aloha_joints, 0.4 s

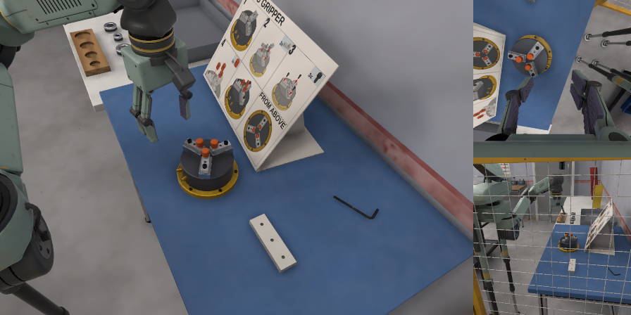R joints -86 112 51 117 50 110 30, 524 102 204, 0 0 -100, -97 -24 0, 68. Torso joints 591. Camera 419 -334 601, 33 57 -75, 88 -47 4
[-1.507, 1.961, 0.897, 2.047, 0.879, 1.914, 0.521, 0.57, 0.591]

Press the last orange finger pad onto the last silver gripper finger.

[-1.506, 1.962, 0.898, 2.046, 0.876, 1.916, 0.521, 0.59, 0.591]
